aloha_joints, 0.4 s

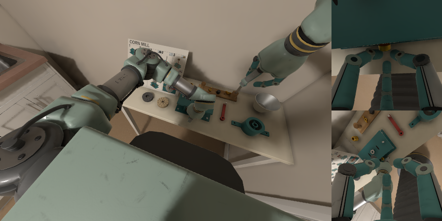R joints 103 38 -75 119 -131 122 22, 470 -141 370, 31 6 -95, -90 -29 -32, 29, tips 0 -23 147, 19 11 146, -19 11 146. L joints 81 7 -112 99 -142 91 4, 459 1 38, 21 10 -97, 37 -93 -2, 16, tips 0 16 146, 14 -8 146, -14 -8 147. Torso joints 478. Base. Camera 91 24 639, 49 20 -85, 37 -93 0
[1.420, 0.131, -1.957, 1.726, -2.473, 1.582, 0.067, 0.11, 0.000, 0.016, 0.146, 0.014, -0.008, 0.146, -0.014, -0.008, 0.147, 1.791, 0.657, -1.317, 2.076, -2.278, 2.133, 0.377, 0.20, 0.000, -0.023, 0.147, 0.019, 0.011, 0.146, -0.019, 0.011, 0.146, 0.478, 0.000, 0.000, 0.000]

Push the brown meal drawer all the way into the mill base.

[1.420, 0.130, -1.954, 1.694, -2.460, 1.569, 0.041, 0.11, 0.000, 0.017, 0.147, 0.014, -0.008, 0.147, -0.014, -0.008, 0.147, 1.791, 0.657, -1.317, 2.075, -2.278, 2.132, 0.376, 0.20, 0.000, -0.022, 0.147, 0.019, 0.012, 0.147, -0.019, 0.012, 0.147, 0.478, 0.000, 0.000, 0.000]
